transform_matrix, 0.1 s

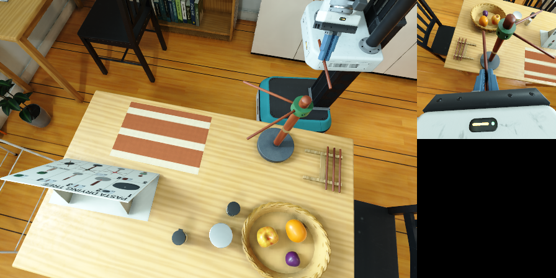R 234 406 1135, 9 61 -79, 98 7 16, 7. Base. Camera 552 942 1719, 4 -38 -93, -100 -6 -2
matrix: -0.150 0.985 0.088 0.234 0.792 0.066 0.607 0.406 0.592 0.161 -0.790 1.135; gripper: 0.007
base: 0.000 0.000 0.000

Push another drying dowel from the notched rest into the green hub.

matrix: -0.150 0.985 0.089 0.237 0.792 0.066 0.608 0.406 0.592 0.161 -0.789 1.134; gripper: 0.000
